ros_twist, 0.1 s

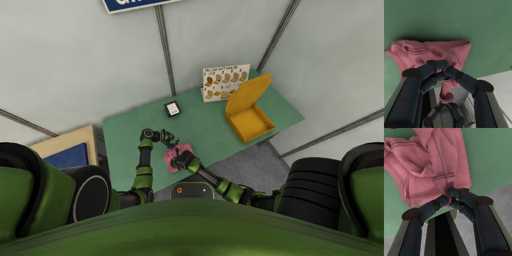R 304 62 114, 25 -17 -95, 17 -96 22, 0, tips 0 -6 142, 12 7 145, -12 8 145. L 425 120 115, -5 -39 -92, 40 -85 34, 0, tips 0 5 141, 12 -8 145, -12 -8 144. Base. Head 0 62. Camera 96 0 993, 47 0 -88, 0 -100 0

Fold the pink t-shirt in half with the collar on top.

right_twist: {linear: {x: -0.036, y: 0.081, z: -0.080}, angular: {x: -0.21, y: -0.12, z: 0.00}}
right_gripper: {position: 0.000}
right_thumb: {thumb_x: 0.000, thumb_y: 0.000, thumb_z: 0.000}
right_index: {index_x: 0.000, index_y: 0.000, index_z: 0.000}
right_middle: {middle_x: 0.000, middle_y: 0.000, middle_z: 0.000}
left_twist: {linear: {x: -0.036, y: 0.082, z: -0.088}, angular: {x: -0.29, y: -0.14, z: -0.03}}
left_gripper: {position: 0.000}
left_thumb: {thumb_x: 0.000, thumb_y: 0.000, thumb_z: 0.000}
left_index: {index_x: 0.000, index_y: 0.000, index_z: 0.000}
left_middle: {middle_x: 0.000, middle_y: 0.000, middle_z: 0.000}
cmd_vel: {linear: {x: 0.000, y: 0.000}, angular: {z: 0.00}}
head: {pan: 0.00, tilt: 0.00}
